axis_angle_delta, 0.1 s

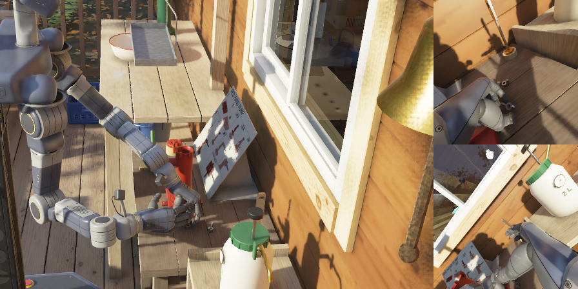R 437 -322 202, 51 86 -4, 86 -51 1, 88, tips 15 -5 124, 21 98 125, 4 98 125, -12 99 121, -27 99 105. L 501 -182 21, -4 -20 -98, -98 20 0, 16, tips 15 -25 124, 15 -69 125, 6 -44 74, -10 -40 66, -22 -39 59. Base. Camera 243 -1718 1132, 19 86 -47, 98 -18 6

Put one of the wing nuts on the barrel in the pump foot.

right position: 0.0 0.0 0.0; rotation: -0.99 -0.14 0.07 0.1; gripper: 8.8; thumb: 0.0 0.0 0.0; index: 0.0 0.1 -0.1; middle: 0.0 0.1 0.0; ring: 0.0 0.0 -0.1; little: 0.0 0.0 0.0
left position: 0.0 -0.1 -0.5; rotation: -0.53 -0.54 0.65 0.1; thumb: 0.0 0.0 0.0; index: -0.1 -0.1 0.0; middle: 0.0 0.0 0.0; ring: 0.0 0.0 0.0; little: 0.0 0.0 -0.1
base: 0.0 0.0 0.0
